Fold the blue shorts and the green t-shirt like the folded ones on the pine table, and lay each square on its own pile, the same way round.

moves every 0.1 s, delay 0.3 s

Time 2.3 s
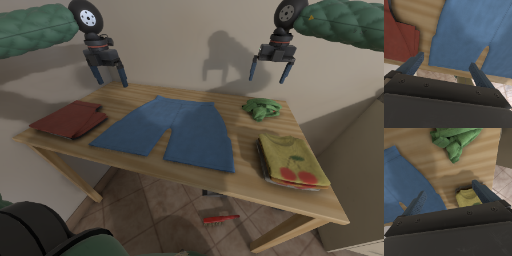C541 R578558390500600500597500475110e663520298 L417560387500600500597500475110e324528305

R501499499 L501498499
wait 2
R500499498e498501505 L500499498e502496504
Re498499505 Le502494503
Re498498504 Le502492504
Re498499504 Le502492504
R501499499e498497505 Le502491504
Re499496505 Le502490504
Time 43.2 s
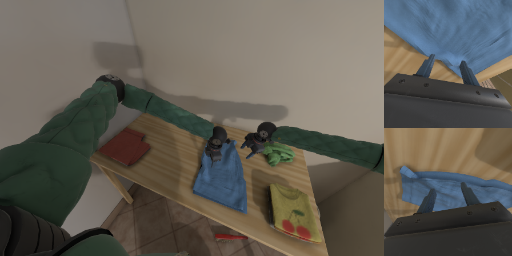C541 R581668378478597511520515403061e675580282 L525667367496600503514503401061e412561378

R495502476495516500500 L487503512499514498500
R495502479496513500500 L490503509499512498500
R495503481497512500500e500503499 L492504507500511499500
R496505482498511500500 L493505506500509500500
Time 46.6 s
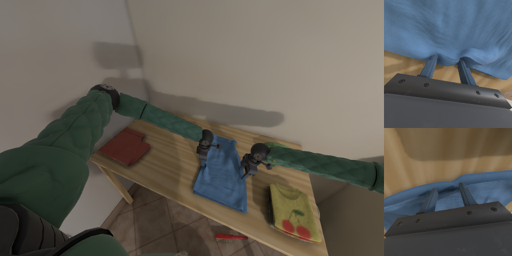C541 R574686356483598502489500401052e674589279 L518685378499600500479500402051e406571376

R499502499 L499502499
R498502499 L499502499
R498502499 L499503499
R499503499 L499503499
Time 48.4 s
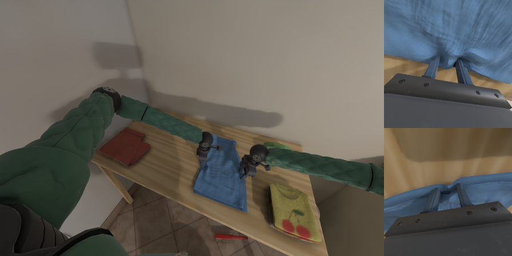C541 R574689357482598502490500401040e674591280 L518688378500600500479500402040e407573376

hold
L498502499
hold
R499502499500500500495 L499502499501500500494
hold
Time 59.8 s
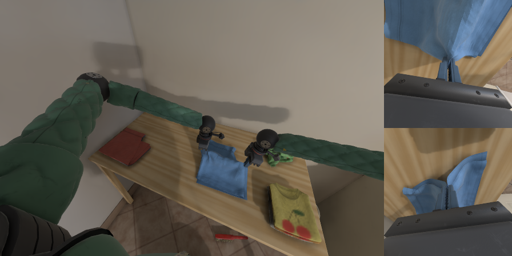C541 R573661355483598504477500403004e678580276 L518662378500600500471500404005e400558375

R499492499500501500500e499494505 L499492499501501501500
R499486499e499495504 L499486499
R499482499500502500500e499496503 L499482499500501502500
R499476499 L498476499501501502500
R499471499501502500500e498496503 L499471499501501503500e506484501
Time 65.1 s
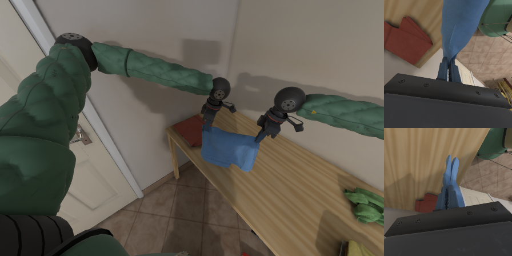C541 R574613356484598507463500407004e682558274 L518613378484599507464501407005e404527373

hold
hold
hold
hold
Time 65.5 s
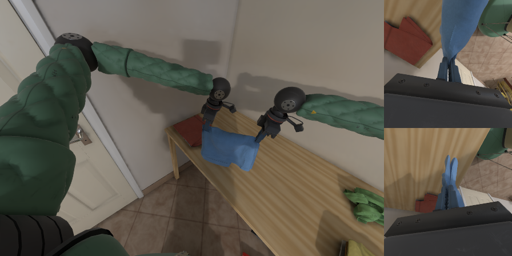C541 R573613356484598507463500407004e681558274 L517613378484598507464501407005e403527373

hold
hold
hold
hold
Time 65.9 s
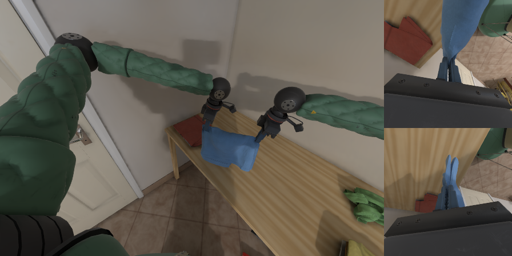C541 R574613356484598507463500407004e681558274 L517613378484598507464501407005e404527373

hold
hold
hold
hold
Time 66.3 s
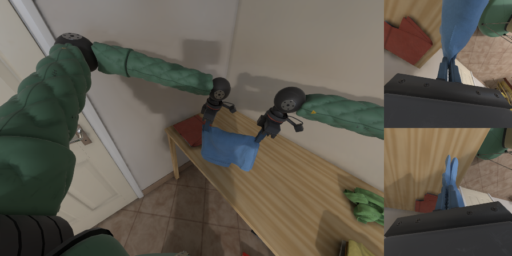C541 R574613356484598507463500407004e681558274 L517613378484598507464501407005e403527373

hold
hold
hold
hold
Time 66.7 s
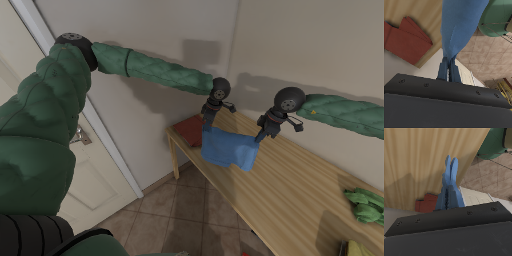C541 R574613356484598507463500407004e681558274 L517613378484598507464501407005e403527373

hold
hold
hold
hold
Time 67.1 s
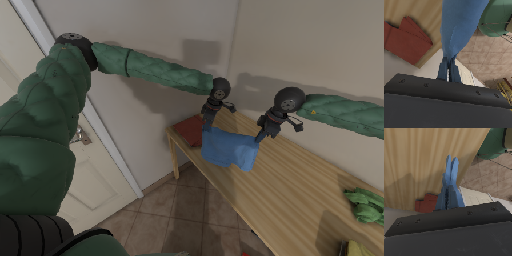C541 R574613356484598507463500407004e681558274 L517613378484598507464501407005e403527373

hold
hold
hold
hold
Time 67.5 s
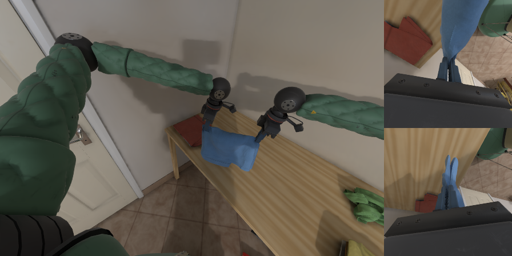C541 R574613356484598507463500407004e681558274 L517613378484598507464501407005e403527373

hold
hold
hold
hold
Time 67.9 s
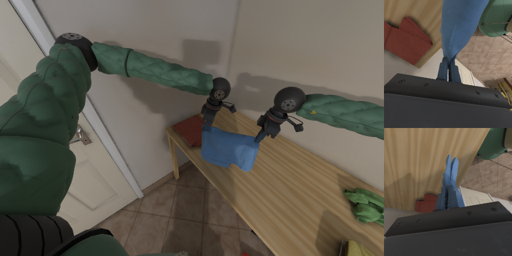C541 R574613356484598507463500407004e681558274 L517613378484598507464501407005e403527373

hold
hold
hold
hold
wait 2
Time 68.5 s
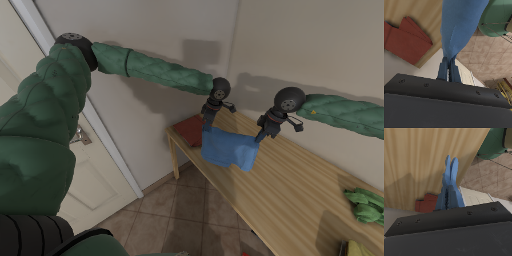C541 R574613356484598507463500407004e681558274 L517613378484598507464501407005e403527373

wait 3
R499498501 L499498502
R499498504500501500500 L499498506500501500500
R499498509500502500500 L499498512500502501500
R499497513500502500500 L500498517501502501500
R499497518500502500500 L501497523501503502500
R498497521500503500500 L501497527501503502500
R498496523500504500500 L501497531501504502500e511500503
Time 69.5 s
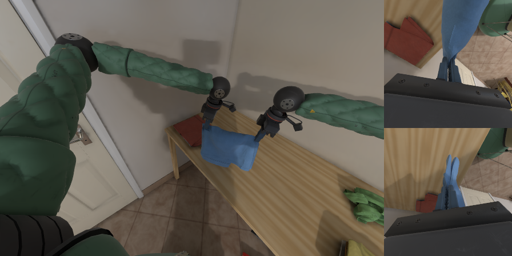C541 R574613359484598507462500408004e680558277 L518613381484598507462500407005e404528373

R498496524501504499500 L501497532502504502500
R498496524501504499500 L501496532502504502500
R497496524500504500500e488500520 L501496531502504502500
R497497525500504500500e488499521 L500497531501504502500
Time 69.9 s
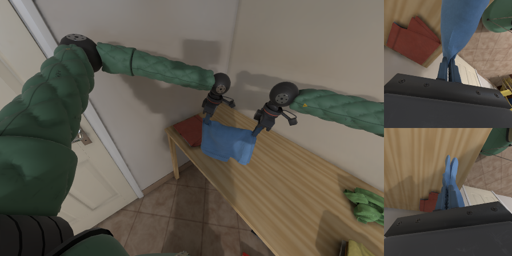C541 R573612368484598507458499409004e677558282 L519612393482598509458500409005e407527373

R496497525501504500500 L501497532501504502500
R496499524501504500500 L500500532501504502500
R497495525500503500500 L501495533502504502500e518503505
R496498524500504500500 L500498532502504502500e518503505
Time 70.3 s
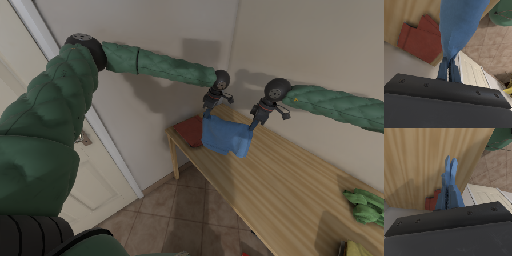C541 R573612378485599508453500412004e673558289 L520612407479597511453500412005e411528375

R496498525500504500500 L500497532502504502500e519505505
R495498524501504500500 L500498531502504502500e519507505
R495498525501504499500 L500498532502504502500e520507505
R495497525500505499500 L500498533502505502500e520508505
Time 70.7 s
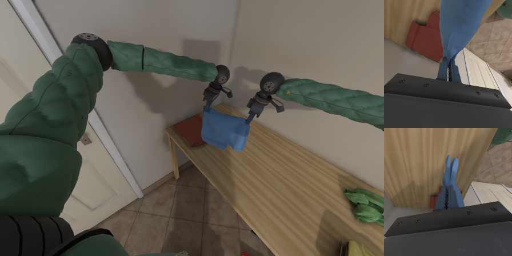C541 R571612390485598509447499415004e668557295 L520611422477596514447500415005e415528375

R495498526500505500500 L500498534502505502500e522509505
R495498525500504500500 L500498533503505502500e523509505
R495498525501504500500 L500497532503504502500e523509505
R494497525501505500500 L499497533503505502500e523510505
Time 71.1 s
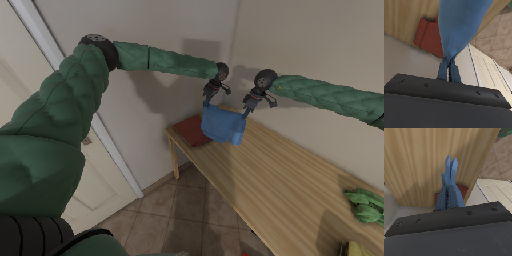C541 R570611400486599509442499418004e663557302 L521612434475595517442500418005e421529376

R494497525501505500500 L499498533502505503500e526512505
R494498525500504500500 L499499532502505503500e525513504
R493498526500504500500 L499498533503504502500e526512504
R493498525500505499500 L499498532503504502500e527513504
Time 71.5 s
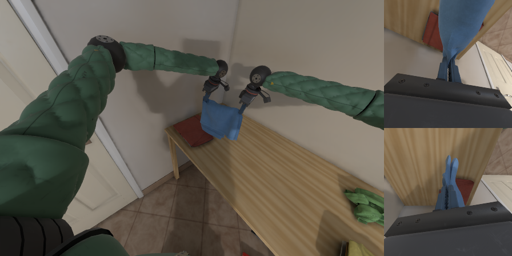C541 R568612411486598511437500422004e657557309 L521611448474594521437500422005e427530377

R493497525501505499500 L499498532503505502500e528514504
R493497525501505500500 L499498531502505502500e530515504
R492498524501504500500 L498497531502505502500e529516503
R492498523500504500500 L498498531503505502500e530517503
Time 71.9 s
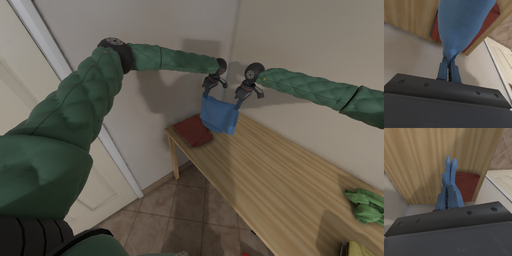C541 R566611422487599511433499426004e650556315 L521611462472593525433500426005e434532378

R492499523500505499500 L499499530503505502500
R491499523501505500500 L498500530503505502500
R491500523501505500500 L498501530502505501500
R491501523500505500500 L497501529502505501500
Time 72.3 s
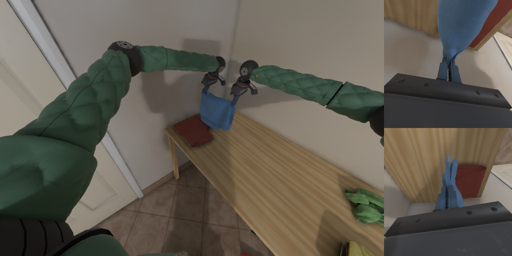C541 R563612432487599512428499430004e642556322 L521612475472591529428500431005e441534378

R491502522500505499500 L497502527503504502500
R491502521501505499500 L497502527503504502500
R491502520501504500500 L497501525502505501500e541525499
R492501516501503500500 L498501521502504501500e541524497
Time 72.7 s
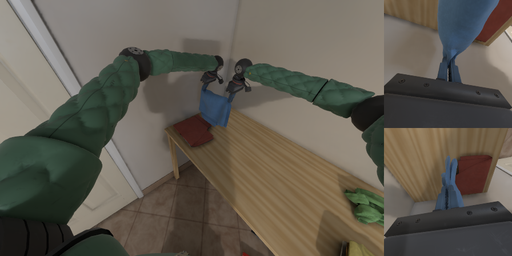C541 R559613442488599512424499436004e633557328 L521613488472590533423500436005e448540379

R494501512500503500500 L498500516502503501500
R495499508 L499499510502502501500
R497500505500502500500 L497499506502502501500
L498498502
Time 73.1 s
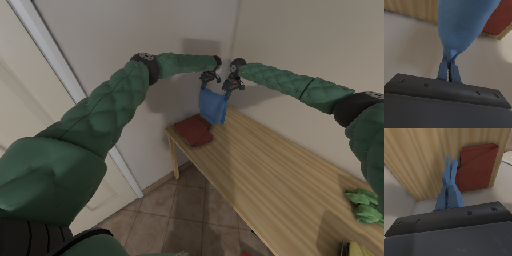C541 R555614450489598514420500440004e626557332 L520615498473589536420500440005e456544378

hold
L500498498
hold
hold
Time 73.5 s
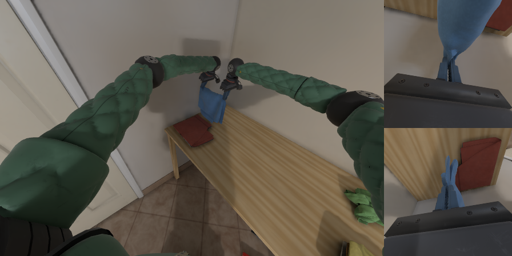C541 R554615453490599514419500441004e623558333 L519615501473588538419500442005e457545378

hold
L499498498500500500500
hold
hold
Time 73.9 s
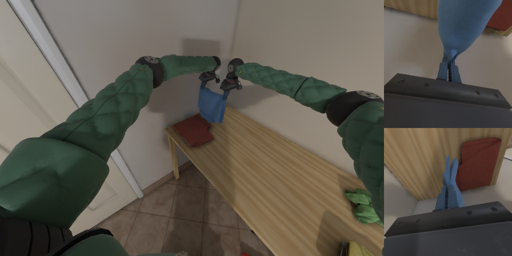C541 R554615453490598514419500442004e623558334 L520615501473588538419500442005e458545378

hold
hold
hold
hold
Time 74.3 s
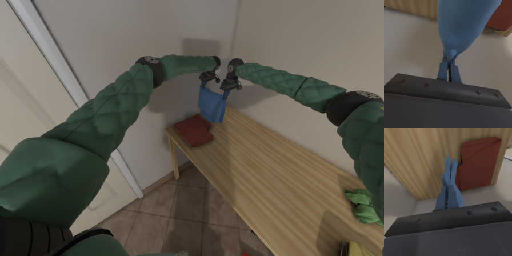C541 R554615453490598514419500441004e623558333 L519615501473589538419500442005e458545378

hold
hold
R499500498501500499500 L499500497
R499502497 L498502497501501500500
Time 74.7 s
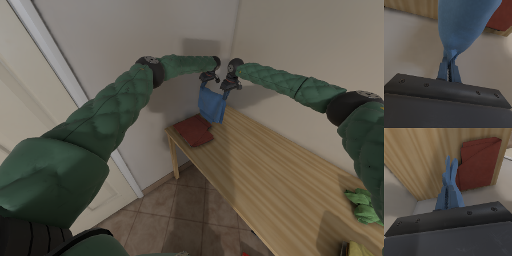C541 R554615453490598514419500441004e623558333 L519615501473589538419500442005e458545378

R498505496501500499500 L497505496501501499500
R497508496501501498500 L496508496502501498500
R494511494502501497500 L494511495502501498500
R492513493502500497500 L493514494502502497500
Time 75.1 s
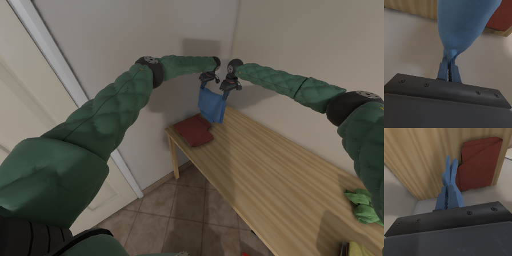C541 R554617452490598515419501441004e624558333 L519617501474588538418501442005e456545379

R492514493503501496500 L491515493503502497500
R492515492503501496500 L490515493503503496500e493514501
R490515491503501495500 L490515492503503496500
R490514491503501496500 L490513491503503496500
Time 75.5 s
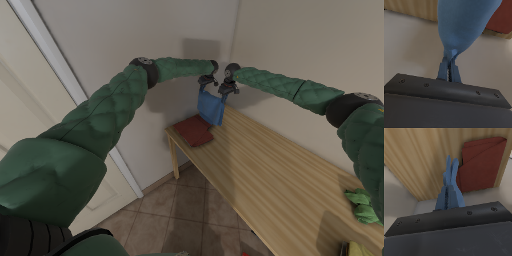C541 R552622451494598517419505442004e624560333 L517622499477588541418505444005e447547379

R489515490503501496500 L488515490503503496500
R489514490503501495500 L488515490503503496500
R488514489503501495500 L487515491503503496500
R489514490504501495500 L487515491503502496500
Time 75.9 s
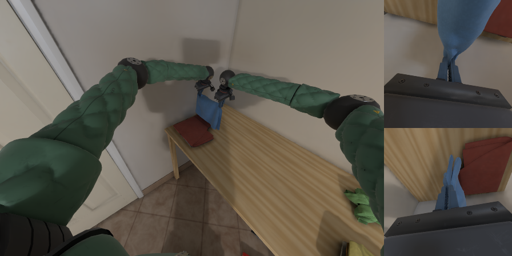C541 R548629448501598522418513444004e623562334 L513629496484588545416512447005e436547379

R489514490504501496500 L487514490504502496500
R489514489503501496500 L489514490504503496500e490515500
R489513489503501496500 L488514490503503496500e491514500
R489514489503501495500 L488514490503503496500
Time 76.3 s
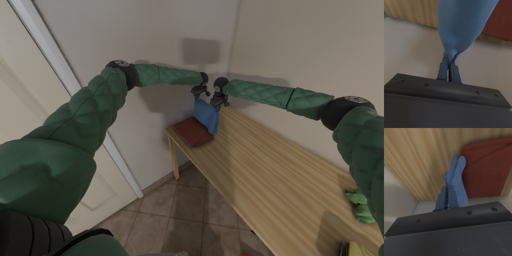C541 R542637444508596527419522446004e622563335 L508637492491586550415520451005e425549378

R489513490503501495500 L488513490503503496500
R488515489503502495500 L487515490503503496500
R489515489503502495500 L487515490504503496500
R488514489504501495500 L487515490504503496500
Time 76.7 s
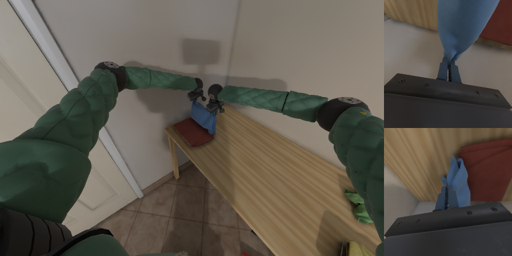C541 R538642441514594531420529448004e619565336 L503642489498585553414526455005e416551377

R488513489504501495500 L488514490503503496500
R488514489503501495500 L487514490503502496500
R488513489503501496500 L487514489504502496500e490514497
R488513489503501496500 L486515489504503496500
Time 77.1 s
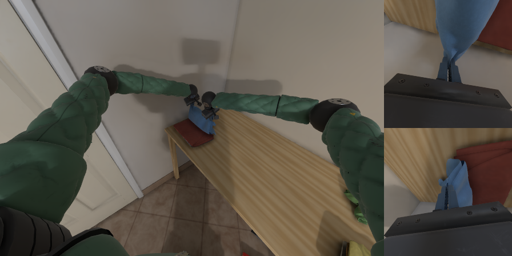C541 R532650437522591536421538451004e615567338 L498649485506582557414534461005e406554375

R488513489504501495500 L486513490503503496500
R488513489504501495500 L487513489503503496500
R488513488503501495500 L486513489504503496500
R487513488503502495500 L486514489504503496500
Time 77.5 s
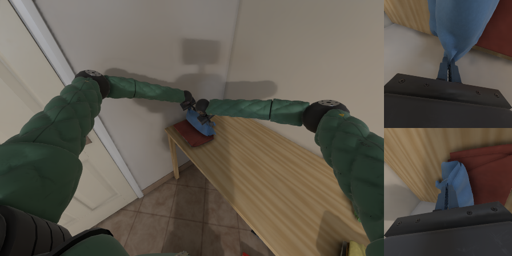C541 R528655433527588539423544454004e610569340 L493655482512579560415539465005e398557372

R488512489503502495500e477508507 L486512490503503496500
R488512489503501495500e476509507 L487512489503503496500
R487510489503501496500 L486513489503502496500
R487512488503501496500 L487512489503502496500
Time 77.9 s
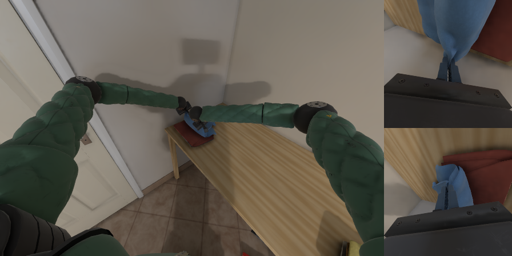C541 R523661429534584543426551457004e604572342 L488661478519575563416546470005e389562369

R487511488503501496500 L486512489503502496500
R488511488503501496500 L486511489503502497500
R487511488503501496500 L486512488503502497500
R487510488503501496500 L486511489503502497500
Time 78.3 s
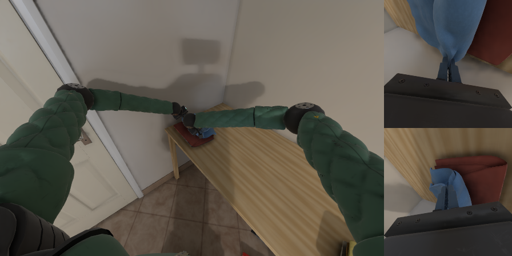C541 R517667425539580546428558461004e598574344 L483666474525572565418552475005e381568364

R487510488503501496500 L485511489503502496500
R486510488502501496500 L485510489503502497500
R487509489502501497500 L486510489503502497500
R487508489502501497500 L487510489503502497500
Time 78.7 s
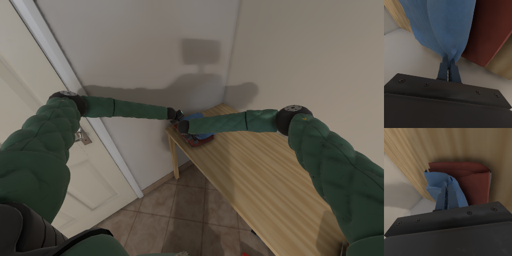C541 R511672421545575549432564464004e591578345 L476672469531568567420557480005e374574359

R491507490502501497500 L489507490502502497500
R492505491502501497500 L490506491
R494503494 L493504494501501499500
R496501496501500499500 L496503496
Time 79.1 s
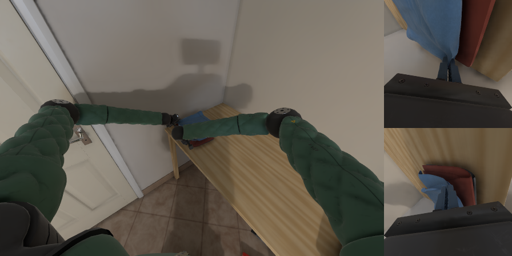C541 R506676417548572550434567467004e585581346 L472676466536564568422561484005e367579354

R499500497
hold
hold
L499501498
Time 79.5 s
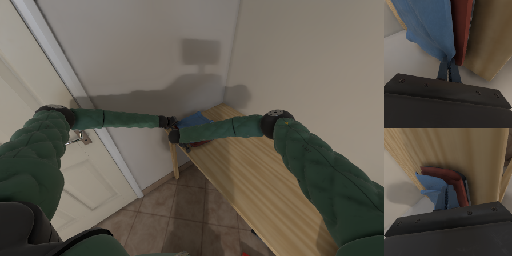C541 R504678416550570551436570468004e582582346 L469677464538562568423563486005e365581352

hold
R500498498 L499500497
R499498497 L499500497
R499498496 L498500496
R499499495 L497500495
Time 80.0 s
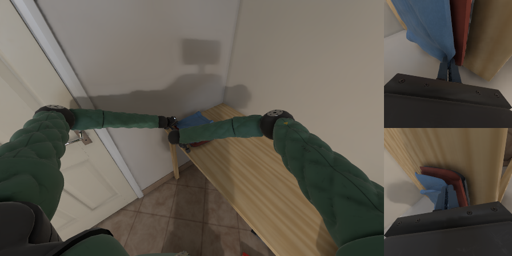C541 R504678416550570551436570468004e582582346 L469677464538562568424563486005e365581352

R498499494 L497499494
R498499494 L497499494
R498499495 L497499495
R499499496 L498499496
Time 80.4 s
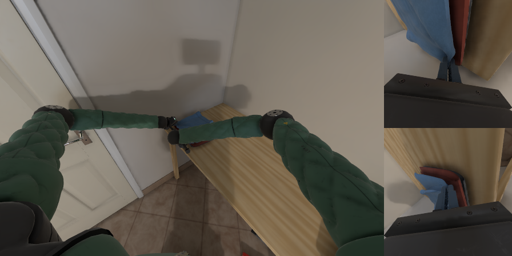C541 R503678414550570552436570468004e582583346 L468677463538562568423563485005e364581351

hold
R501498497500500500510 L500500497500500500510
R501498498500500500503 L501499498500500500503
R501498498500501500508 L501499498500500500503
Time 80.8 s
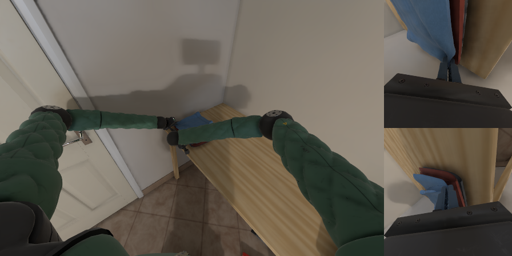C541 R502678413550570552436570468004e582583346 L467677462538563568423563485005e363581350

R502497499 L503497499
R503497500500500500506 L503497499500500501506
R503496500 L504496499
R502496499 L503495499
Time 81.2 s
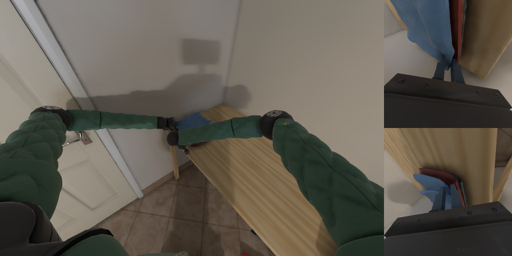C541 R502678413550570551436570469007e582583346 L467677462538563568424563485012e363581350

R500495498 L500495497
R497494496500500500504 L497494496501500500505
R494493494 L495494494
R493492493 L493493493
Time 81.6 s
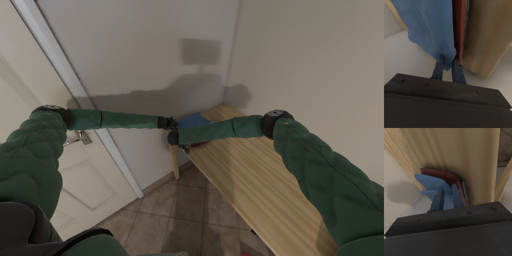C541 R503677413550570551436570468020e582582346 L468676462538563568423562485020e363580351

R492492492 L492492491
R491492491 L491492490
R491491489 L491491489
R491490488500500500503 L491490488500500500503
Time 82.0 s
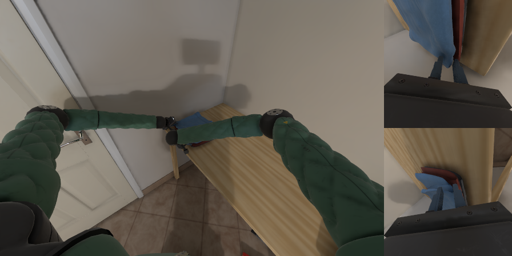C541 R501675411550570551436570468024e581581346 L466674460538562569423562486025e360579348

R494489488 L494488488
R496487490500500500506 L496486490500500500503
R499483490 L498483490
R500481490500500500504 L500481490500500500504
